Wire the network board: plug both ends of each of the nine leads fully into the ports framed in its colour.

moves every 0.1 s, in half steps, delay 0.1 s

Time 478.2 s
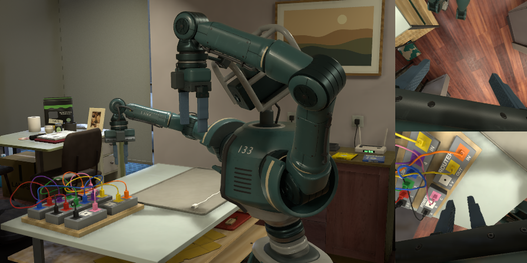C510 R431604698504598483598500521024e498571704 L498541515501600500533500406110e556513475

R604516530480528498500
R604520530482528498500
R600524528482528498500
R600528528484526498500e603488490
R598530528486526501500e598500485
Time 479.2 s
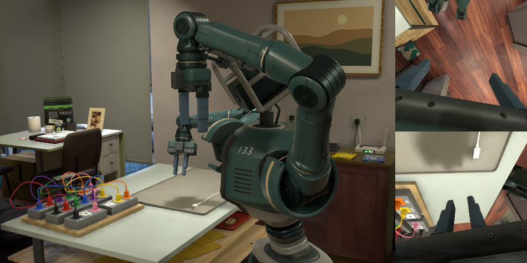C510 R485621712486589457595500469024e556562701 L498541515501600500533500406110e556514476

R565570516494524503500
R545570510496522502500e530506483
R528562505498518500500e505480494
R514548501498512500500e492474501
R504530500500508500500e490482503
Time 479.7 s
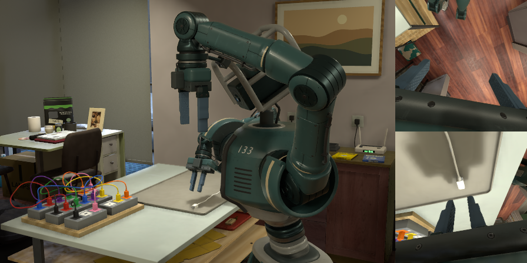C510 R498639715476587457587500451024e567564695 L498541515500600500533500406110e556513476

R500514500
hold
hold
hold
R498504496491500505500e493504505
R497510492481500510500e489512509
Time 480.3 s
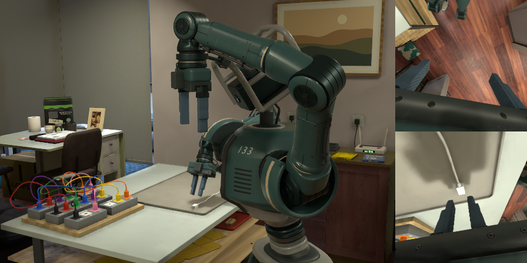C510 R499642715474587457586500449024e566562696 L498541515500600500533500406110e556514476

R497516492477500514500e485520513
R499520494475500514500e483522512
R498520496474500516500e478530516
R496518496474500516500e479530514
R498516498479500512500
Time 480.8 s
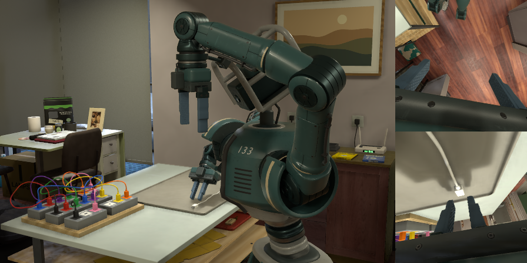C510 R498646713464572441586500449024e562567699 L498541515500600500533500406110e556514476

R500516498485500509500
R498516498491500505500
R498514496
R498508498
hold
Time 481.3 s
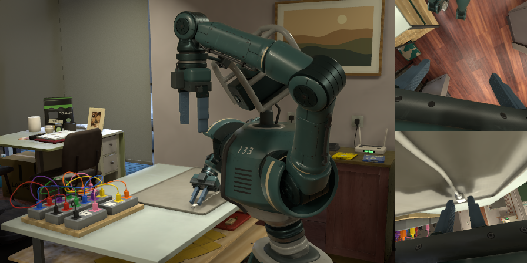C510 R497650712459561432586500449024e559575701 L498541515500600500533500406110e556514476

hold
R502500500500500498476
hold
R500500500
hold
hold
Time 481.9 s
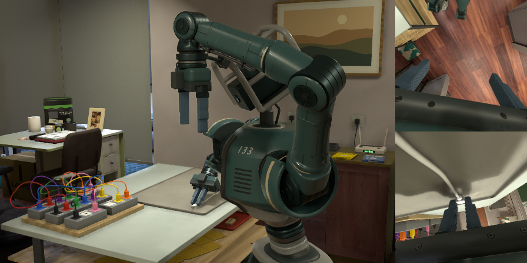C510 R498651712460562432586500449014e559574701 L498541515500600500533500406110e556514476

hold
R491474487506494499500
R483448472513488495500
R477438464519480490500
R471440463523476490500e488432495
R466444460525474490500e482436494
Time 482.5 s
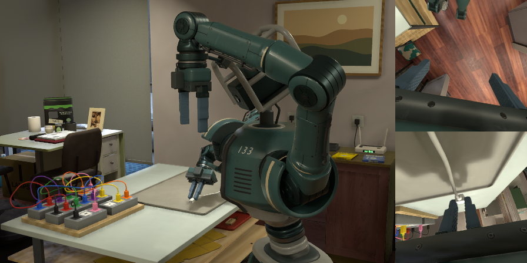C510 R494642707469569435590500456014e559564700 L498541515500600500533500406110e556513476

R464446460525474490500e478440494
R460448458525472492500e472448495
R456452458525472494500e468454497
R452458457526474497500e464460498
R450462457526474497500e458466500
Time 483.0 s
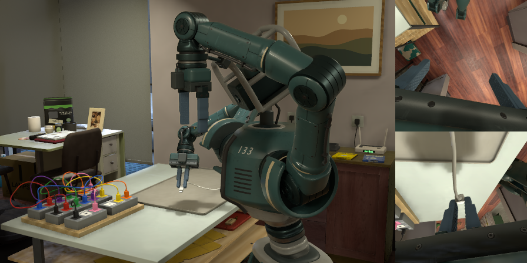C510 R484627696490586449598500481014e552548699 L498541515500600500533500406110e556513476

R446466457526474499500
R444468456526474501500
R442472456526474503500
R440476458526472503500
R440480460528472505500e435500508
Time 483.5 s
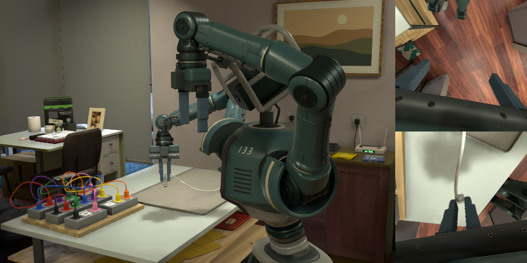C510 R469618685502596472600500506014e538540699 L498541515500600500533500406110e556514476

R436484460527474507500
R436488460525474507500
R433490461525474508500
R431494465525474510500
R431498465525472510500
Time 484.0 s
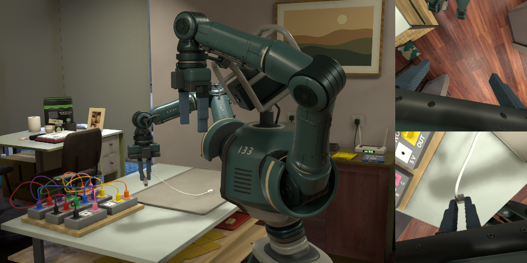C510 R451614674501600498595500531014e519542701 L498541515500600500533500406110e556513476

R429502467525472512500
R429506469525474514500
R434508475521476514500
R442510480517478514500
R441514482517478516500
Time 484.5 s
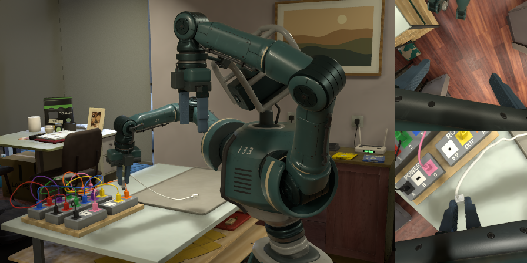C510 R432615666488597520585499553014e497554701 L497541515500600500533500406110e556513476

R435520484520476518500
R431528485520474518500
R431534489518472520500
R434540496518472522500
R437544504518472522500
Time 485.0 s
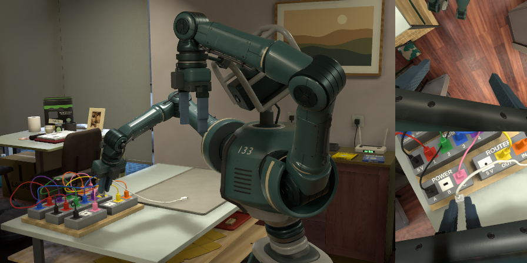C510 R415621663468589533571500571014e485547692 L497541515500600500533500406110e556513476

R445544509514474519500
R459538510511480515500
R477526510507488511500
R491512505
hold
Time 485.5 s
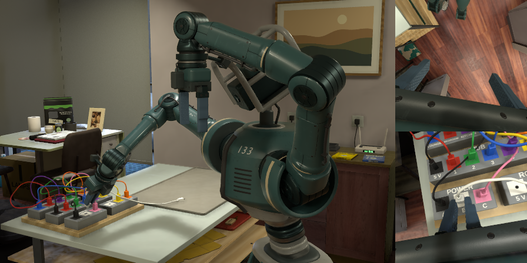C510 R402631665448578535556499583014e478549688 L497541515500600500533500406110e556513476

hold
R496508502500502500500
R492518503500504500500
R494518501500504500500
R498516500
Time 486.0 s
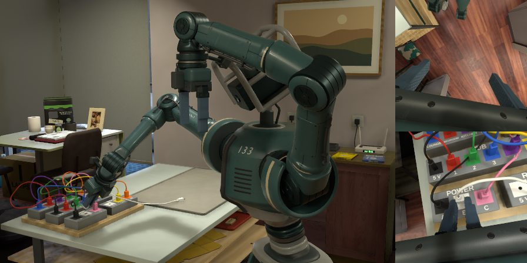C510 R401634665448578536557500582014e476550687 L498541515500600500533500406110e556513476

R500514500
R500516500
R500522500498500498500
R500532502496500496500
R500546502495500491500
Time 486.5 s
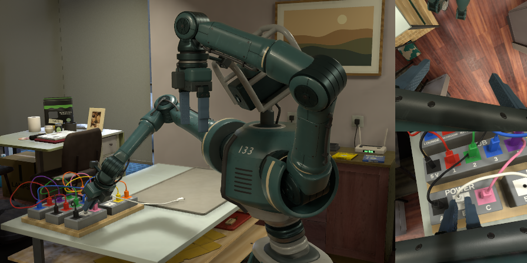C510 R401637665448577537557500582014e474551685 L498541515500600500533500406110e556513476

R500558502493500491500
R500562504491500489500
R492510503498500498500
R490512503500500498500
hold
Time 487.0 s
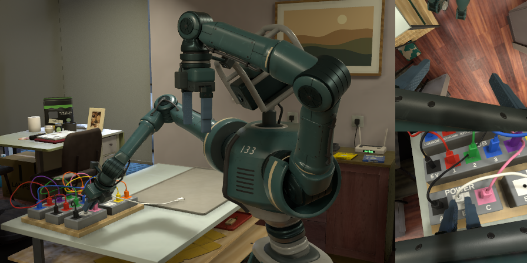C510 R401637665447576538557499582014e473551685 L499541514500600500533500406110e556514475

hold
hold
R490510501
R492508503
R494506503
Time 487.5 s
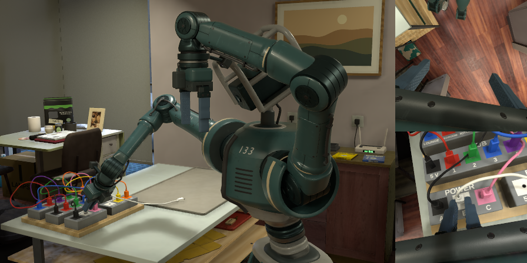C510 R401637665448576539558497582014e473550684 L498541515500600500533500406110e556514476

hold
R496504502
R498504502
R500502502
hold
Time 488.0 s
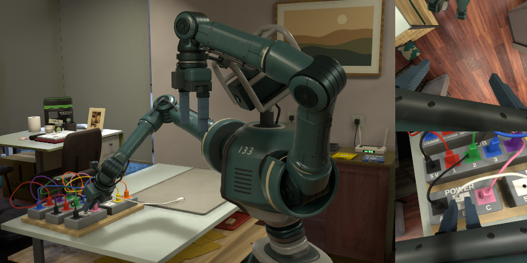C510 R401637665448577538557498582014e474551685 L498541515500600500533500406110e556514476

R500512502498500500500
R500526502496500498500
R500540502497500494500
R498552502495500491500
R500554504
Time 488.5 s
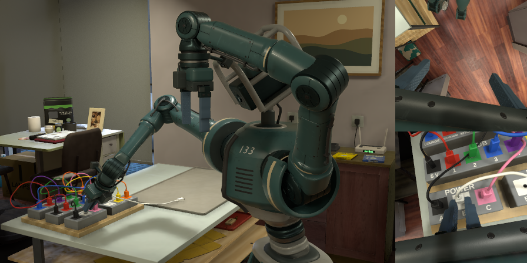C510 R401637665447576538557499582014e473551685 L499541514500600500533500405110e556513476

R500554504491502489500
hold
hold
R500534504493502493500
R500516504494502495500
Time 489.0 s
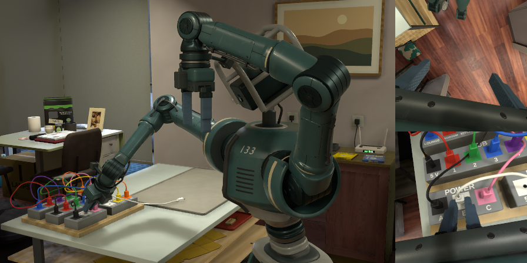C510 R401637665447575539557498582014e473551684 L499541514500600500533500406110e556513476

R500506502494502497500
R500500502
R500498500500500500500
hold
hold
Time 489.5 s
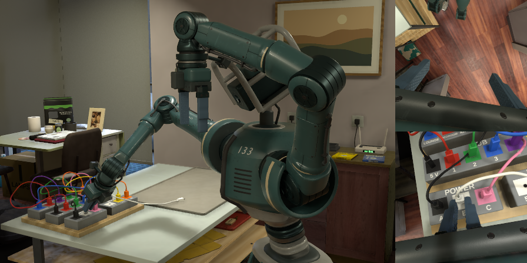C510 R401637665448577537557499582014e474551686 L498541515500600500533500406110e556514476

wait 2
R500500502
R502500502
hold
R502502502500502500500
hold
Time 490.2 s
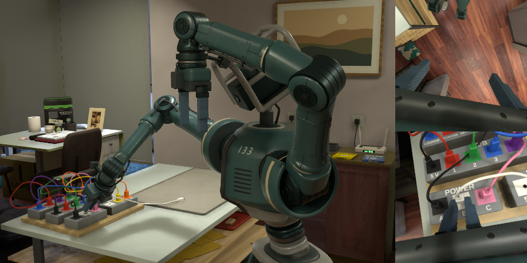C510 R401637665447576537557499582014e474551686 L497541515500600500533500406110e556513476

hold
R502482502498500498500
R502464504496500498500
R502470502496500500500
hold
hold
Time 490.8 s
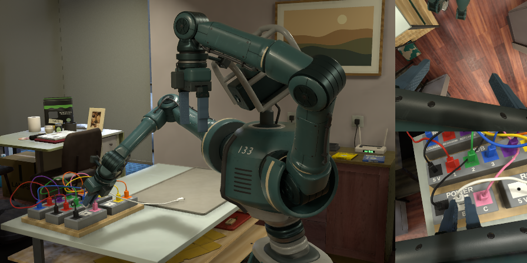C510 R401632666448578536557501582014e478550688 L498541515500600500533500406110e556513476

hold
hold
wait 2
R498498500
hold
hold
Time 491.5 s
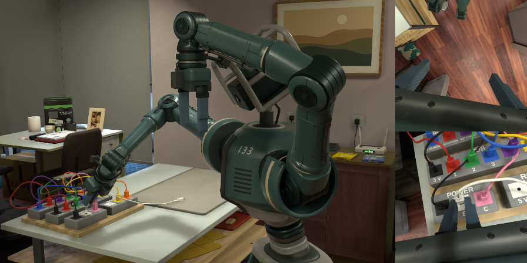C510 R401632665448578536557501582014e478550688 L498541515500600500533500406110e556513476

hold
R498506498498498496500
R498510498499494494500
R500512498498496496500
R500514500
R500514500
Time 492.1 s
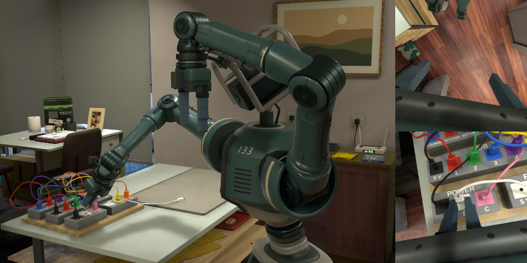C510 R401633665449579534555500583014e477550688 L498541515500600500533500406110e556513476

R500514500
R500514500
R500516500500500498500
R500522500498500496500
R500532502497500494500
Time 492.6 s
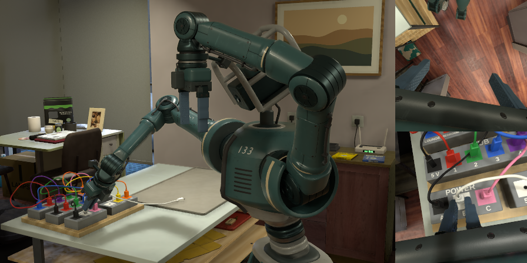C510 R400636665449579534555500583014e476551687 L498541515500600500533500406110e556513476

R500544502495500493500
R500550502495498491500
R500546502
hold
hold
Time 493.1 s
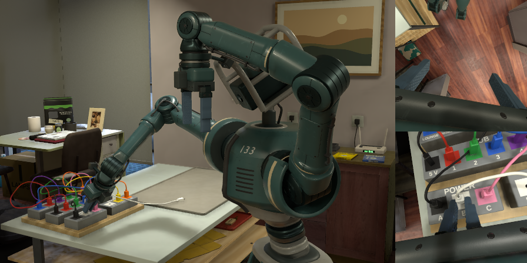C510 R400638665449579534556500583014e474552686 L499541514500600500533500405110e556513476

R500530502495498491500
R500514502494498495500
R500504500496498496500
R500498500498500498500
hold
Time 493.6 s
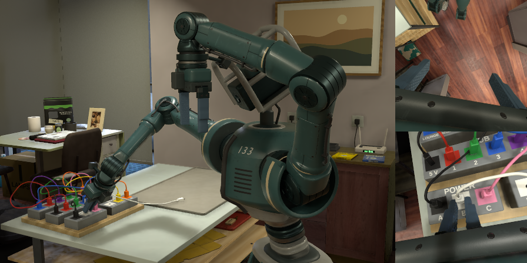C510 R400638665450580533555500583014e475552687 L498541515500600500533500406110e556514476

hold
hold
R500498500502500500510
hold
R500498500500500500500
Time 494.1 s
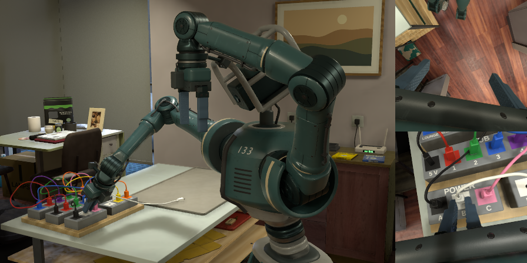C510 R400638665450580534555500583020e475552687 L497541515500600500533500406110e556513476

hold
R504488498
R508464497498496498500
R516438500497490492500
R526420505493484485500
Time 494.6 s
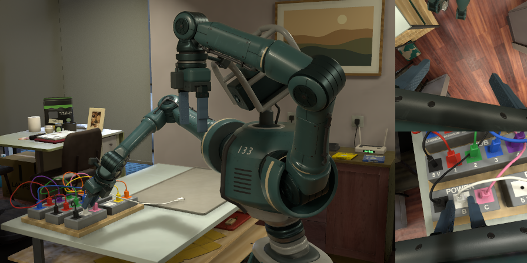C510 R402632665450581532554500584024e478551688 L497541515501600500533500406110e556513476

R535420511490478479496
R538430518490478479500e563538550
R540440522492478479500e553524535
R545450529492478479500e553480517
R549454537494480479500e555458509
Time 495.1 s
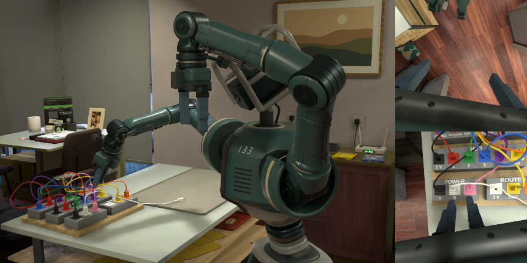C510 R412613668461591515535500594020e494555700 L497541515501600500533500406110e556513476

R556460546494480479500e558460508
R563466554494476475500
R566476563497474474500
R566484565497474474500
R566492565499476474500
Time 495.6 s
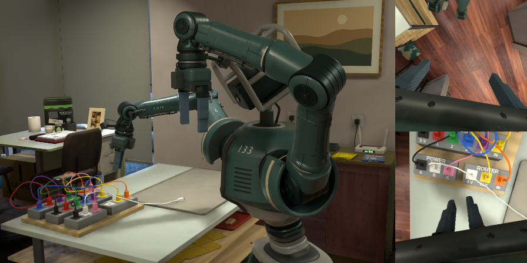C510 R428604682479598503514500599020e510545702 L498541515500600500533500406110e556513475

R568500567501474474500
R568508567501474474500
R566512567501474474500
R564518567503474474500
R562526566505474474500
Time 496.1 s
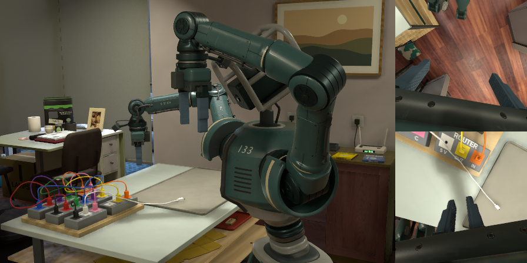C510 R447605700503600500490501599020e519542702 L498541515500600500533500406110e556513475

R560532564506474477500
R560536564508474477500
R558542560508474475500
R555548558508474475500
R549556553510474477500
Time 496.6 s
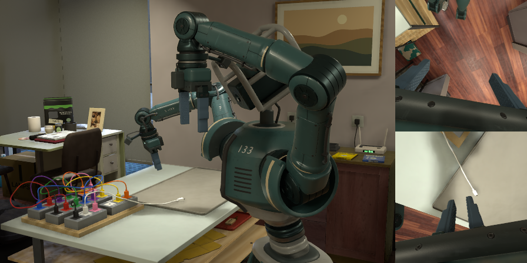C510 R464616717525596509466500594020e521541701 L498541515500600500533500406110e556513475

R545564551512474477500
R538566540512476479500
R527562529510480483500
R517552516507484487500
R509540509507488491500
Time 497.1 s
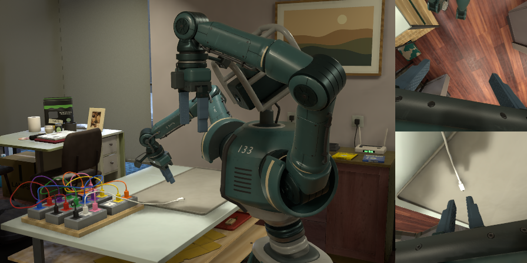C510 R474632728539589524446501584020e516544702 L498541515500600500533500406110e556513475

R506524505e494514503
R502510500502498498500
hold
hold
R502502502
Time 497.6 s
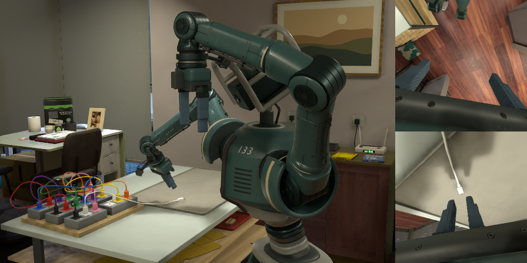C510 R475637729541586529443500582020e513547703 L498541515500600500533500406110e556513476

R511514509507500493500
R523528516512502485500
R526540519514502481500
R525544516514502479500
R517542512514502483500
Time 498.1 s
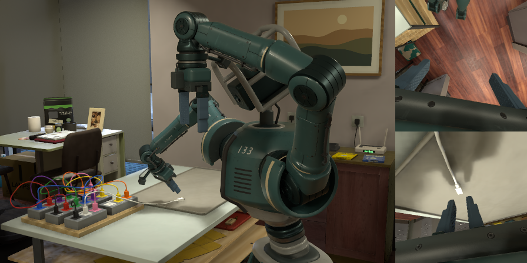C510 R480644732551579535444500583020e509551704 L498541515500600500533500406110e556513476

R509534507509500487500
R506524505505500492500
R504516502
R502508500
R500502500
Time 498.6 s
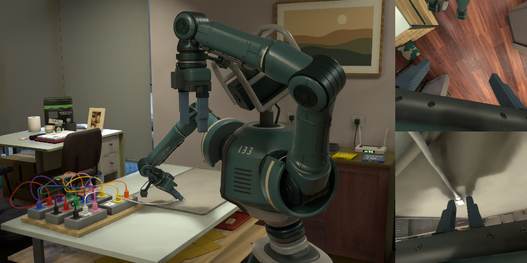C510 R482651733558572539444500583020e504559704 L498541515500600500533500406110e556513476

hold
hold
R500500500502498496500
R500500500505496494480
R500500500502496496500
hold
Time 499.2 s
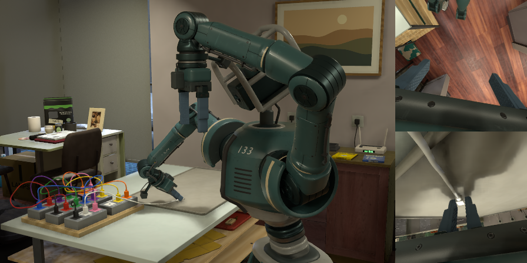C510 R482651733559570541443500582013e503560704 L498541515500600500533500406110e556513476

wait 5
R502502500
hold
hold
R495474489495504506500
R486448479493510511500
R480434476488518519500
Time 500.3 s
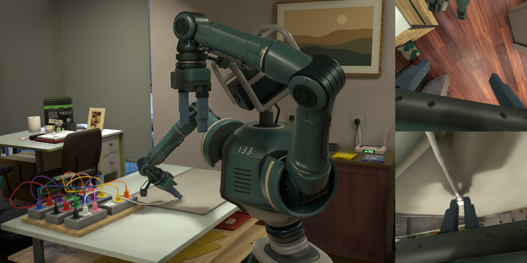C510 R481647732557572539444500583011e504558704 L497541515501600500533500406110e556513476

R476436474486522523500
R470438473486522525500e540466498
R467440473487522527500
R464442474487524527500
R462442474487524527500
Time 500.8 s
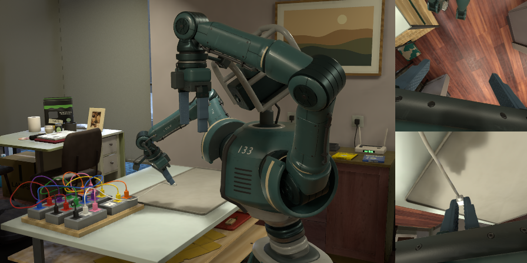C510 R474630725544587519462499592011e513547703 L498541515500600500533500406110e556513476

R459446472489522527500
R457448472491522527500
R453452471493522527500
R451456471495522530500
R447458471495522530500
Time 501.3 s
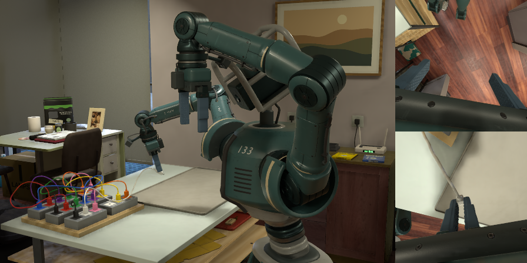C510 R461616717522597504482500598011e520543702 L498541515500600500533500406110e556513476

R447460471495522530500
R443466468497522530500
R441470466499522530500
R439474466501522530500e504508504
R439480466501522530500e500508504
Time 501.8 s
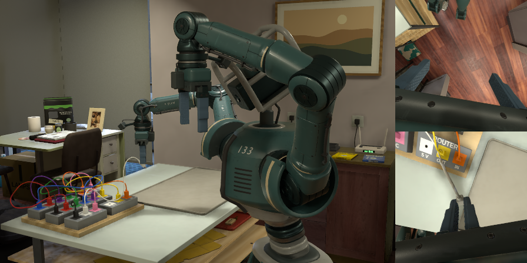C510 R446606709495600501504500600011e523543702 L498541515500600500533500406110e556513476

R437490464503522530500
R437498464503522528500
R439510462505522529500
R441522464507522529500
R447536467509522531500
